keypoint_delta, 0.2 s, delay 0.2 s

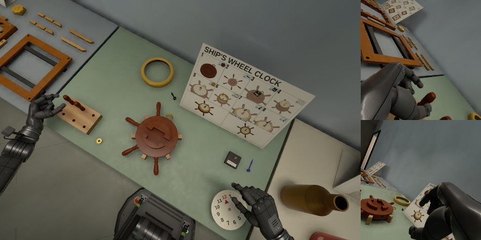R 203 590 -35, -50 67 55, -17 -70 70, 29, tips 15 16 124, 15 77 126, 6 44 74, -10 40 66, -22 39 60. L -451 703 308, 74 22 64, 66 0 -76, 22, tips 15 -21 124, 15 -72 126, 7 -44 74, -10 -40 66, -21 -39 60. Base. Camera 788, 6 95 32, 100 -6 0

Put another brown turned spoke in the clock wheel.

R500500500501504498499497504t500499500i500500500m500499500r500499500l500500500 L514506511498500504503500497t500500500i500501500m500500500r500500499l500500500 B500500500
